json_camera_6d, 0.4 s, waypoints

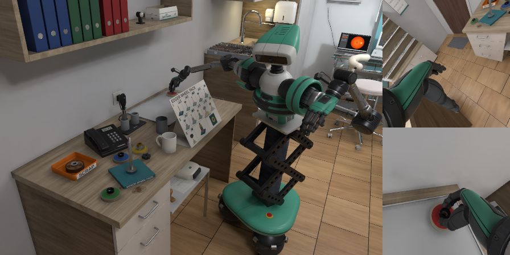R -153 -296 2442, -36 88 31, -37 -44 82, 28, tips 15 23 125, 24 66 126, 6 67 125, -10 40 65, -21 39 59. L 474 -1 1213, -3 89 46, 85 -22 48, 96, tips 15 12 123, 21 -106 124, 4 -106 125, -13 -107 122, -28 -104 102. Base. Camera 914, 3 -89 -46
{"right": {"position": [-0.153, -0.296, 2.442], "rotation": [-0.858, -0.182, -0.481, -0.366, -0.439, 0.820], "gripper": 0.028, "thumb": [0.015, 0.023, 0.125], "index": [0.024, 0.066, 0.126], "middle": [0.006, 0.067, 0.125], "ring": [-0.010, 0.040, 0.065], "little": [-0.021, 0.039, 0.059]}, "left": {"position": [0.474, -0.001, 1.213], "rotation": [-0.527, -0.404, 0.748, 0.849, -0.220, 0.480], "gripper": 0.096, "thumb": [0.015, 0.012, 0.123], "index": [0.021, -0.106, 0.124], "middle": [0.004, -0.106, 0.125], "ring": [-0.013, -0.107, 0.122], "little": [-0.028, -0.104, 0.102]}, "base": [0.000, 0.000, 0.000]}

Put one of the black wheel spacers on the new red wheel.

{"right": {"position": [-0.153, -0.293, 2.443], "rotation": [-0.860, -0.181, -0.478, -0.366, -0.433, 0.824], "gripper": 0.034, "thumb": [0.015, 0.021, 0.125], "index": [0.024, 0.069, 0.126], "middle": [0.006, 0.070, 0.126], "ring": [-0.010, 0.040, 0.064], "little": [-0.021, 0.040, 0.058]}, "left": {"position": [0.473, -0.002, 1.213], "rotation": [-0.527, -0.404, 0.748, 0.849, -0.220, 0.480], "gripper": 0.096, "thumb": [0.015, 0.012, 0.123], "index": [0.021, -0.106, 0.124], "middle": [0.004, -0.106, 0.125], "ring": [-0.013, -0.107, 0.122], "little": [-0.028, -0.104, 0.102]}, "base": [0.000, 0.000, 0.000]}
